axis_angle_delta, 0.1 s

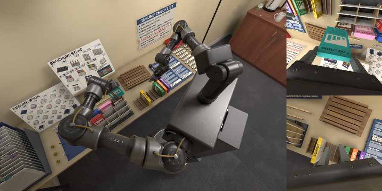R 459 -267 219, 45 6 -89, 16 -99 1, 30. L 591 55 395, 30 -39 -87, 50 84 -21, 95. Base. Camera 120 348 1184, 28 -40 -87, -85 -53 -3

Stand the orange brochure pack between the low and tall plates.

right position: -3.7 -3.4 -3.9; rotation: -0.03 0.67 -0.74 18.0
left position: -1.6 5.7 -0.5; rotation: 0.74 -0.21 0.63 7.1; gripper: 8.5
base: 0.0 0.0 0.0
